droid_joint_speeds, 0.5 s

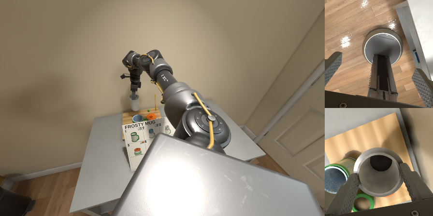R joints 101 52 -130 38 -64 37 52, 571 -669 267, 19 10 -98, 51 -86 1, 64. L joints 137 24 -90 124 -80 46 -166, 362 137 536, 0 0 -100, 0 -100 0, 110. Torso joints 856. Base. Head -67 40. Camera 83 -78 762, 30 -70 -65, -92 -39 0

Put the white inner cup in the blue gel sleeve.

[0.59, 0.32, -0.10, 1.19, -0.27, -0.29, -0.98, 0.55, 0.01, 0.00, 0.00, -0.01, 0.00, 0.01, 0.00, 0.00, -0.002, 0.000, 0.000, 0.000, 0.00, 0.00]
